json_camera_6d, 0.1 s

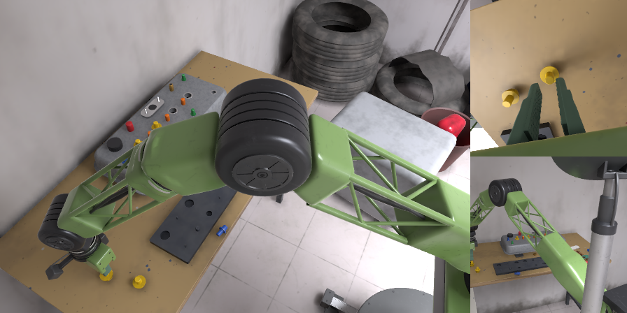R -333 284 903, 0 63 77, -87 -38 31, 23. Camera 933, 0 -63 -77
{"arm": {"position": [-0.333, 0.284, 0.903], "rotation": [-0.494, 0.674, -0.550, -0.870, -0.382, 0.312], "gripper": 0.023}}

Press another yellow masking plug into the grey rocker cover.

{"arm": {"position": [-0.333, 0.284, 0.903], "rotation": [-0.494, 0.673, -0.551, -0.870, -0.382, 0.312], "gripper": 0.023}}
